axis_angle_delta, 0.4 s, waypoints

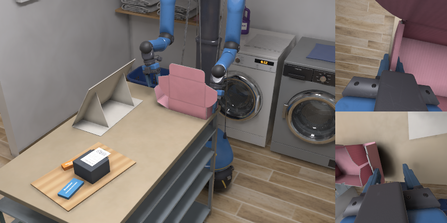R 453 -141 93, 14 28 -95, -7 -95 -29, 60. L 502 232 24, 42 1 -91, -10 -99 -5, 16. Base. Camera 2319 762 1169, -78 -34 -52, -40 92 -1

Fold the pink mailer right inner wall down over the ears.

right position: 0.8 5.7 3.1; rotation: 0.89 -0.27 0.36 0.6; gripper: 6.4
left position: 0.1 0.1 -0.2; rotation: 0.78 -0.43 0.45 1.1; gripper: 1.4
base: 0.0 0.0 0.0
